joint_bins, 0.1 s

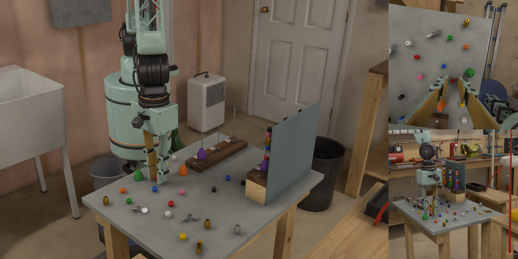R joints 36 38 125 0 17 54, 528 -357 28, 0 0 -100, -100 0 0, 30. Torso joints 147. Camera 1332 -1043 682, -62 66 -43, 73 69 1

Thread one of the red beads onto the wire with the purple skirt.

128 128 128 128 128 128 44 128
